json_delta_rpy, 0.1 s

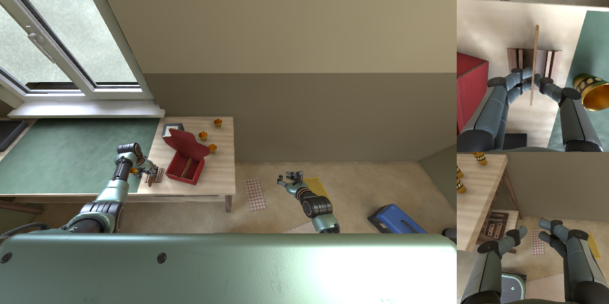R 430 -276 150, 76 11 -64, 15 -99 0, 18, tips 0 -18 146, 12 17 146, -12 17 146. L 493 440 45, 0 0 -100, 0 100 0, 0, tips 0 8 144, 12 -6 146, -12 -6 146. Base. Head 0 57. Camera 134 5 847, 53 0 -85, 0 -100 0

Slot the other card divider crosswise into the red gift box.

{"right": {"grip": 0.15}, "left": {"position": {"x": 0.3, "y": -0.2, "z": 5.7}}}
